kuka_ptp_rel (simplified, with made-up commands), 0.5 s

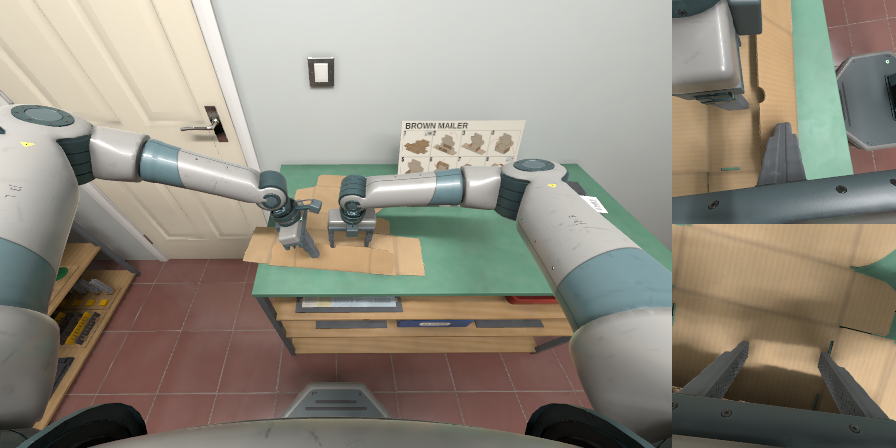R joints 77 21 -101 98 66 -75 83, 593 -43 16, 14 0 -99, 0 -100 0, 100. L joints 92 31 -120 110 87 -45 -12, 527 65 56, -2 -31 -95, -100 0 2, 0. Torso joints 766. Base. Head 0 50. Camera 130 0 666, 64 0 -77, 0 -100 0

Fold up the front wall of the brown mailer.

R: PTP_REL {A1 -0.13, A2 -0.08, A3 -0.05, A4 -0.35, A5 0.00, A6 0.17, A7 -0.21}
R: GRIP(100.0)
L: PTP_REL {A1 -1.10, A2 -0.70, A3 -0.66, A4 -2.13, A5 0.28, A6 1.05, A7 -1.47}
SET_torso({t1 1.2})
